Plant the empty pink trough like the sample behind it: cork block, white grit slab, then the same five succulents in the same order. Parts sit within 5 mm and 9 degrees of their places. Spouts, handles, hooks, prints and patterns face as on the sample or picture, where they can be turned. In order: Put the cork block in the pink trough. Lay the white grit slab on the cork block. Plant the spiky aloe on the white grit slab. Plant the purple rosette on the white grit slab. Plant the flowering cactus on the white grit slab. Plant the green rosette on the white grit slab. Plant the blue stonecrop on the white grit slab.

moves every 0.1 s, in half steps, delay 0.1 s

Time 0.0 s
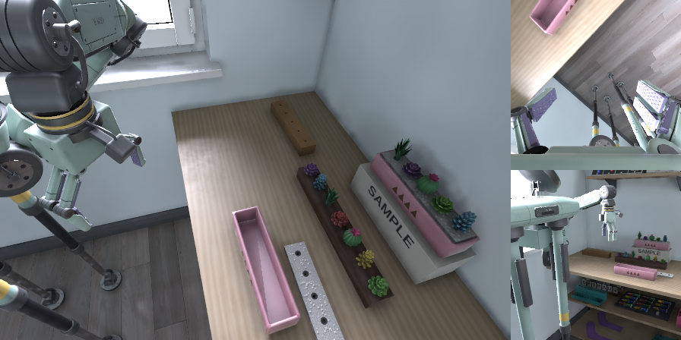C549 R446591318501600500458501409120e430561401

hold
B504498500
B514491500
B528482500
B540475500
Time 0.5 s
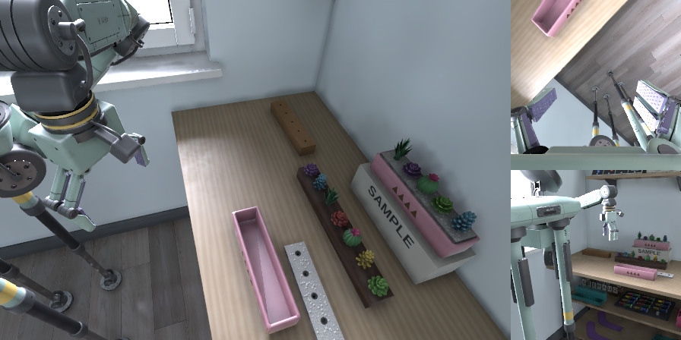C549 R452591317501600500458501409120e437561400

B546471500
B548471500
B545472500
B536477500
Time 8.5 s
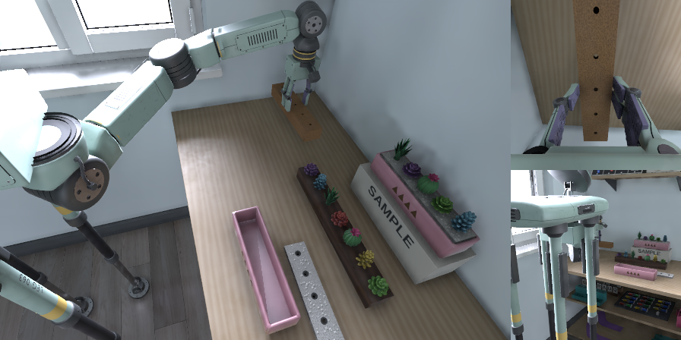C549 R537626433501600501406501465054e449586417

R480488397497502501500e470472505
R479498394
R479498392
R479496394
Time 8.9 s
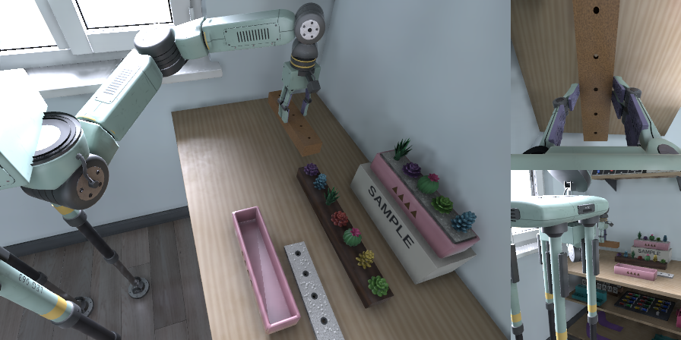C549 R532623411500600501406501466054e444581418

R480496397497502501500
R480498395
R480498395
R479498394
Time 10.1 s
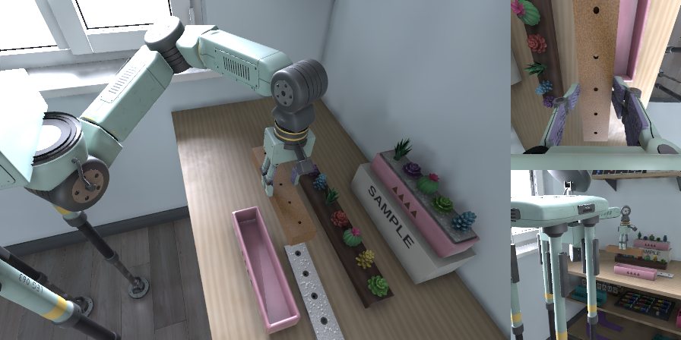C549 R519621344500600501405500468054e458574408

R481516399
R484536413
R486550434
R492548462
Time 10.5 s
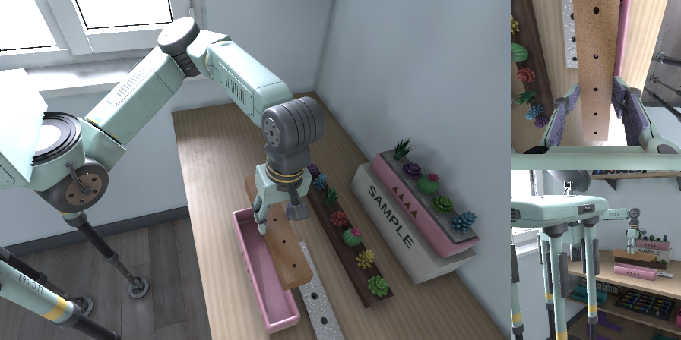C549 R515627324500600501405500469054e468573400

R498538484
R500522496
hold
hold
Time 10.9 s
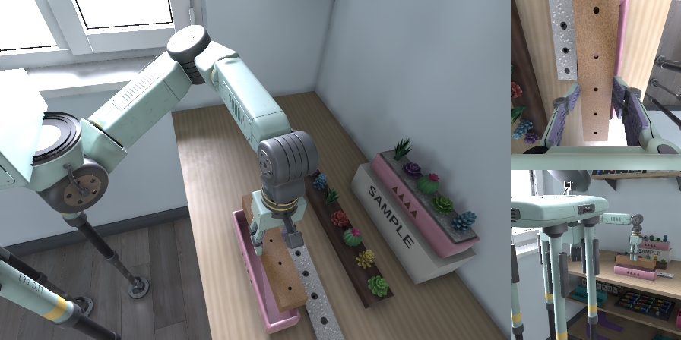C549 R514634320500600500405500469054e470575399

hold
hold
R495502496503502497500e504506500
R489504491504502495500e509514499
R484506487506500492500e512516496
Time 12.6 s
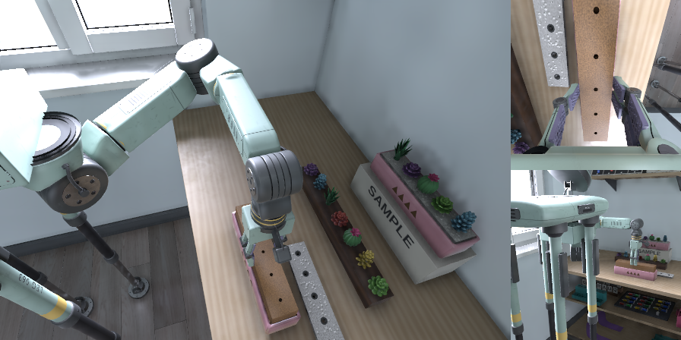C549 R510641317500600500405500469054e473582400

R500524500
R500524500
R500520500
R500512500
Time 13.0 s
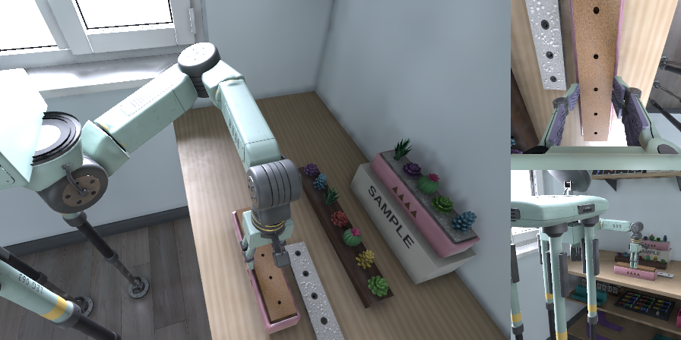C549 R510646317500600500405500469054e474585400

hold
R500500500
hold
R500500500500500500510
R500500500500500500507
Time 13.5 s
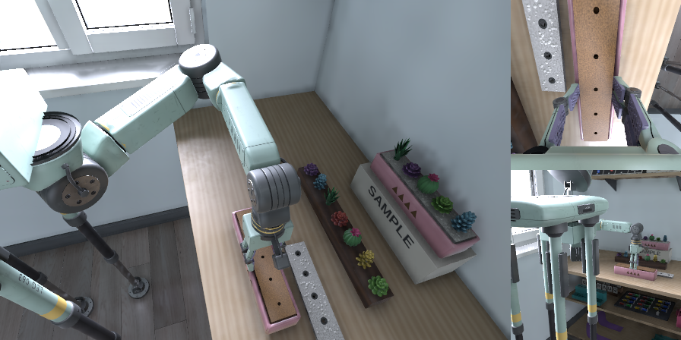C549 R510647317500600500405500469054e474585400

hold
hold
R500498500
R500484500
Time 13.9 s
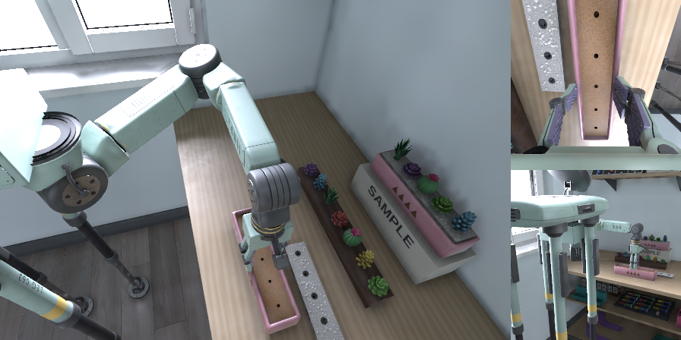C549 R510647317500600500405500469061e474585400

R503466499
R520448489
R540440475500502500513
R565462462500504500500
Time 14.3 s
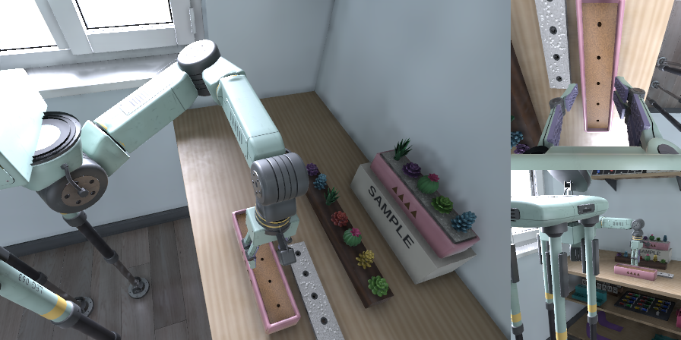C549 R514637315500600500405500470061e475580396

R584494452500504500500
R592522449500504500500
R584540452500504500500
R570560462501504498500
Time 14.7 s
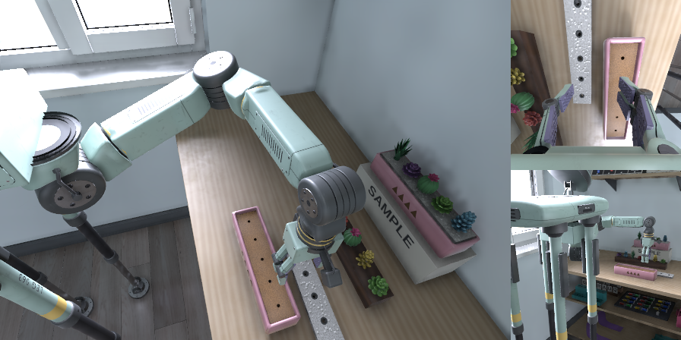C549 R532639305499600500404499473074e487583382

R551570471
R531564482499502497500
R514548493
R503526499
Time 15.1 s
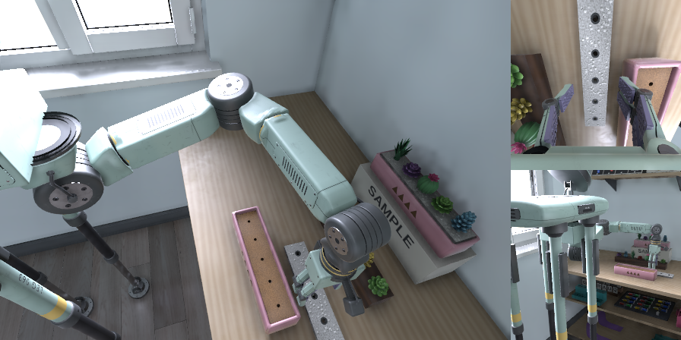C549 R540652300500600500403500474074e492590377

hold
hold
hold
R500512500500500500496
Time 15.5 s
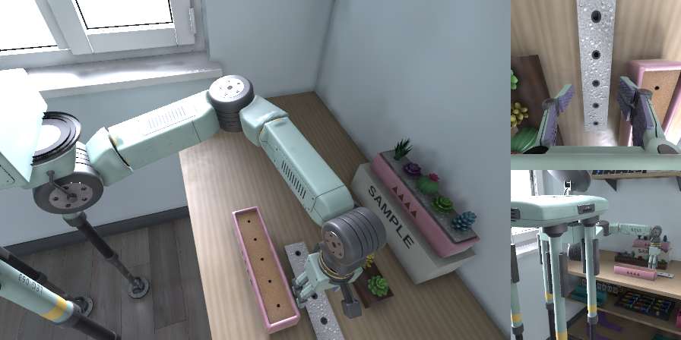C549 R540653300500600500403500474074e492590377

R500524500
R499532497
R499528497
R500516500
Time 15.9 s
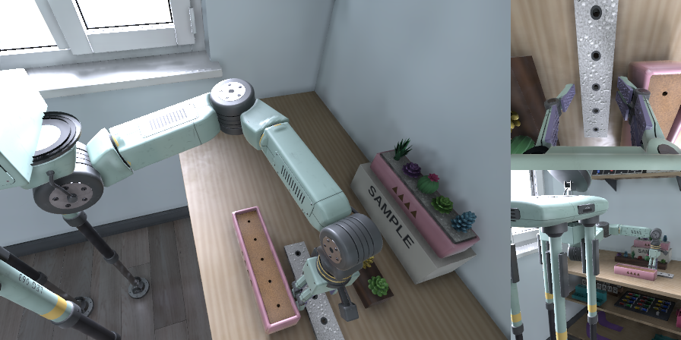C549 R540659300500600500403500474070e492593377

R500504500
R500500500
R500500500500500500476
hold
hold
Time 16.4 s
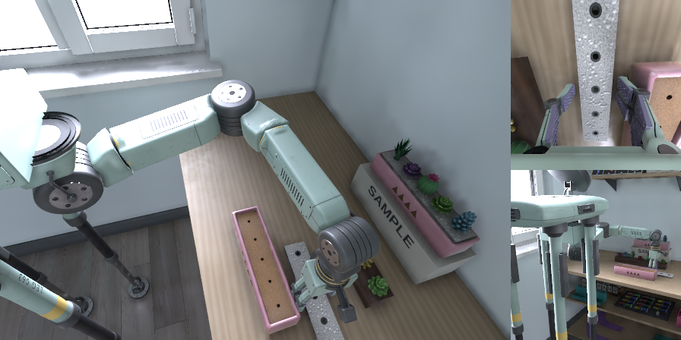C549 R540659300500600500403500474067e492593377

hold
hold
hold
hold
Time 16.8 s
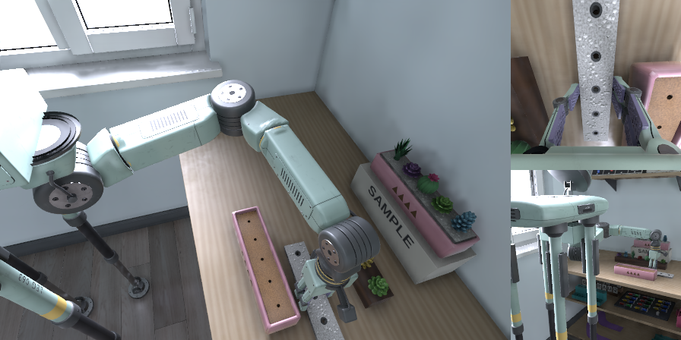C549 R540659300500600500403500474054e492593377

hold
R500484500
R500466500
R499438502
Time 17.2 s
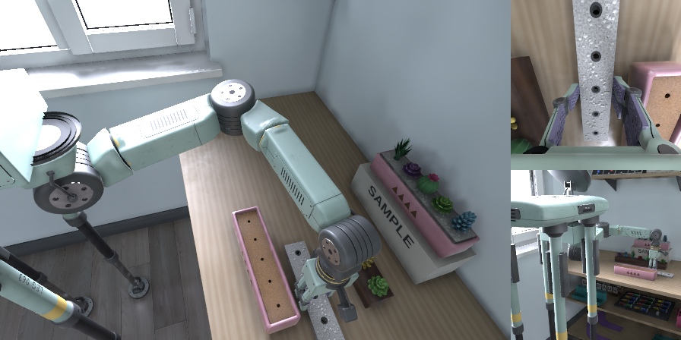C549 R540656300500600500403500474054e492591377

R494416504
R479404513500498500500
R462410523
R440442540500496500500
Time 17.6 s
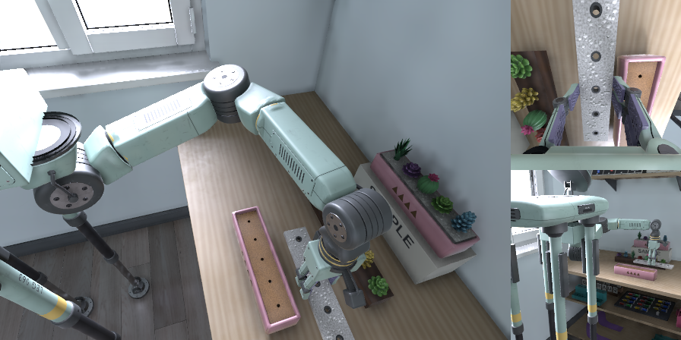C549 R535638303501600500404500473054e488582380

R424480553
R421508556499496502500
R428522550501494503500
R447526534
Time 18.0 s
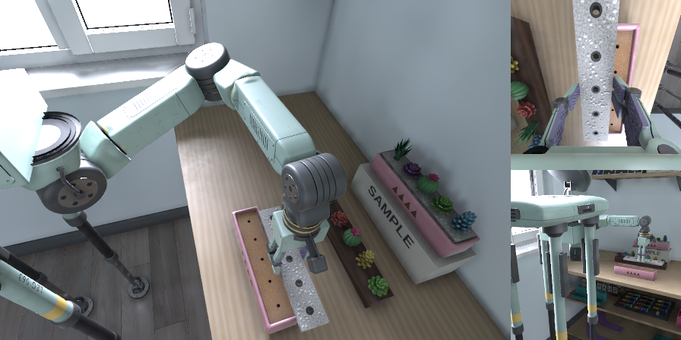C549 R520637314501600500405501470054e477580394

R470524520
R485516509
hold
hold
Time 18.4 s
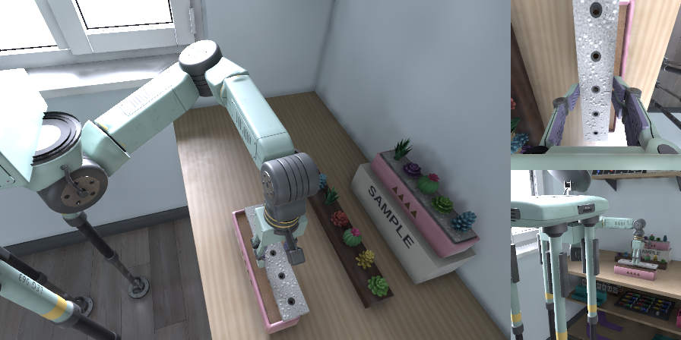C549 R515641317500600500405500469054e475581398

hold
R494500500500500496500
R487502499499500493500
R480506501498500488500
R476510501498498488500
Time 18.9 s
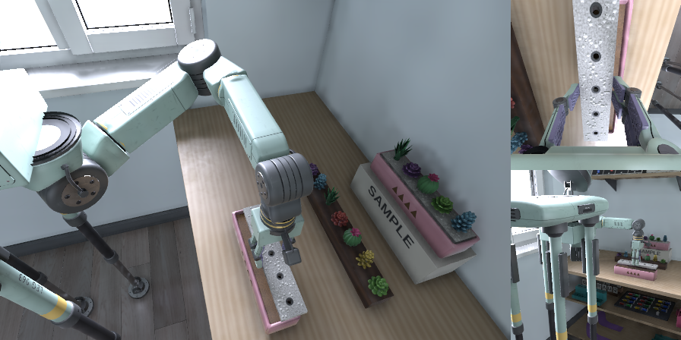C549 R514641317504600500405503469054e473581399

R480512501499498491500
R489514500500500496500
R493510501
R492504503
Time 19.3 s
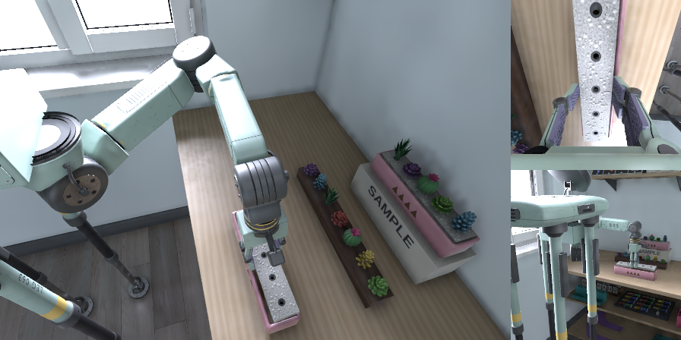C549 R510644317509600499405509469054e471581401

R495504502503500503500
R498508499504500506500
R503508499502500512500
R503506499498498514500
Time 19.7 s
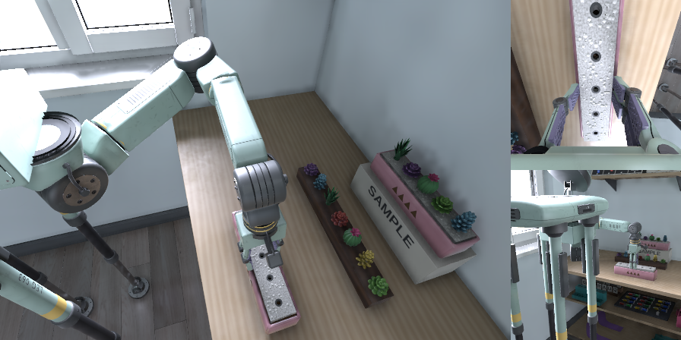C549 R509646317506600501405506470054e472582400

R503504499498498510500
R503504499
hold
hold
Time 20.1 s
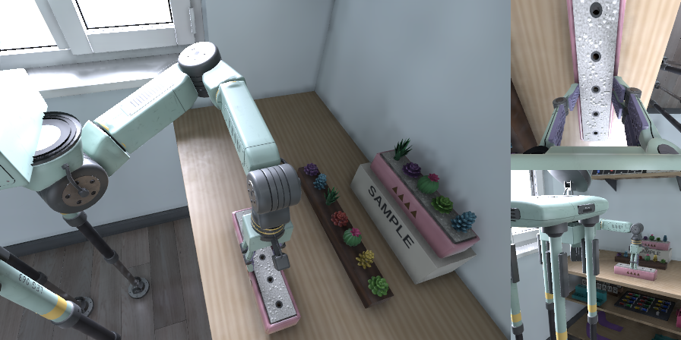C549 R510647317500600500405500469054e474583400

R500500500500500500510
R500500500500500500507
hold
hold
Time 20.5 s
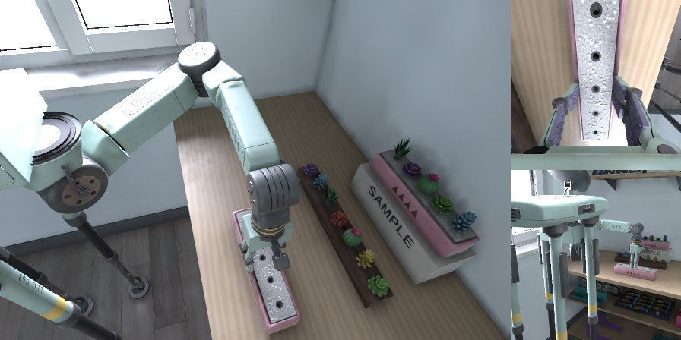C549 R510647317500600500405500469061e474583400

R500498500
R500484500
R505468504498500499500
R522452520493498497500
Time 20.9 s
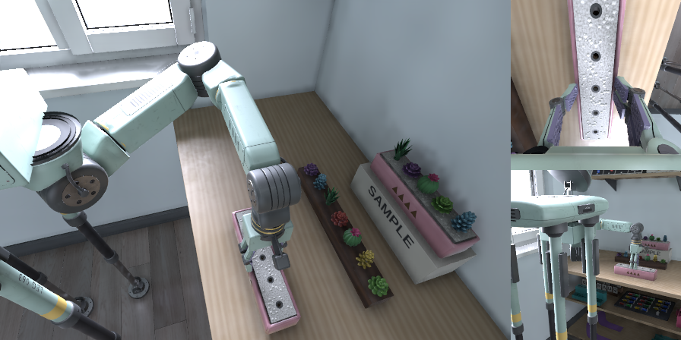C549 R510645317500600500405500469061e473582400

R542444539485496494492e467510534
R562452555480492492500
R573464564478490491500
R577472570477490488500
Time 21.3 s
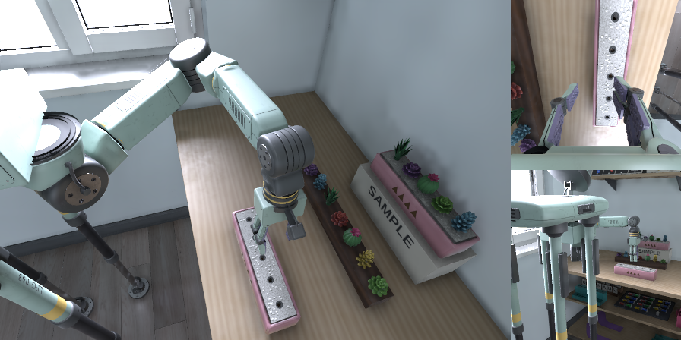C549 R520634326505599488406501465053e465586408

R577476570475492488500
R580478569475490488500
R582480570475490488500
R581486572475490488500
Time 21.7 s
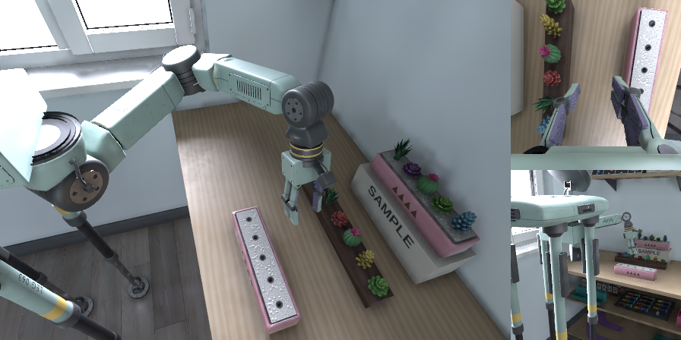C549 R537629341514595471409501458053e459594414

R581494572475490488500
R568516560479492489500
R558538549482492491500
R535546530
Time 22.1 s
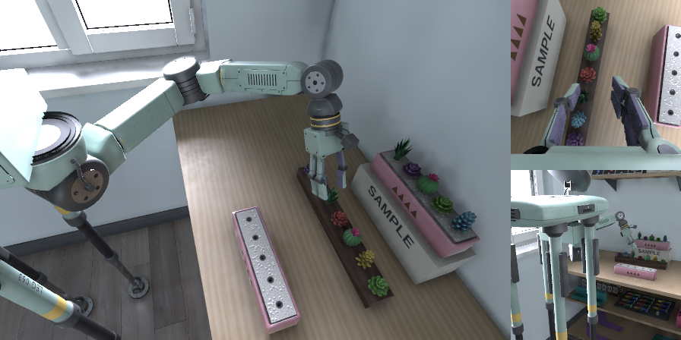C549 R553630355523587456412500453053e458605415

R516540513497498497500
R503520499
hold
hold
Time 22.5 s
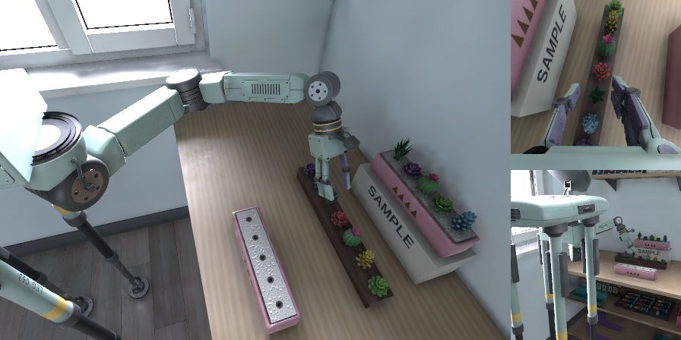C549 R556636358526585454413500451053e458608416

hold
hold
R499512502
R499524502
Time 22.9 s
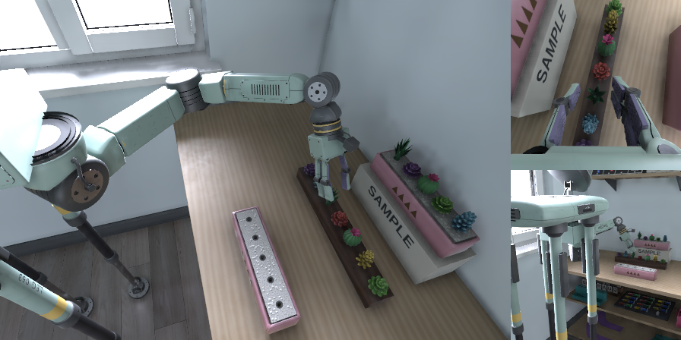C549 R556637358526585454413500451053e458609416

R499536502
R500540500
R500536500
R499530502
